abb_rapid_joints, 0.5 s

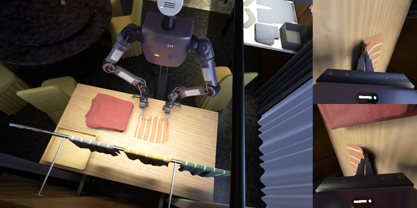R joints 23 35 -108 90 52 -46 -27, 354 -102 848, 71 7 -70, -70 1 -71, 3. L joints 36 31 -125 90 52 -54 -15, 355 94 848, 71 -7 -70, 70 0 72, 2. Torso joints 940. Base. Camera 942 78 2265, -45 -5 -89, -20 98 4
T_ROB_R: MoveAbsJ [23.3,34.7,-108.2,90.4,51.9,-46.4,-27.1], vmax, fine, tool0;
T_ROB_R: g_MoveTo 2.6;
T_ROB_L: MoveAbsJ [35.7,30.6,-124.5,89.9,51.7,-53.7,-14.8], vmax, fine, tool0;
T_ROB_L: g_MoveTo 2.4;
Set_torso [939.6];
Set_base [0.0,0.0,0.0];

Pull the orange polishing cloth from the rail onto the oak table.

T_ROB_R: MoveAbsJ [19.4,32.1,-109.9,85.3,55.0,-44.1,-26.5], vmax, fine, tool0;
T_ROB_R: g_MoveTo 4.2;
T_ROB_L: MoveAbsJ [30.0,28.1,-124.9,84.6,55.6,-51.6,-16.1], vmax, fine, tool0;
T_ROB_L: g_MoveTo 0.0;
Set_base [0.0,-0.2,0.0];
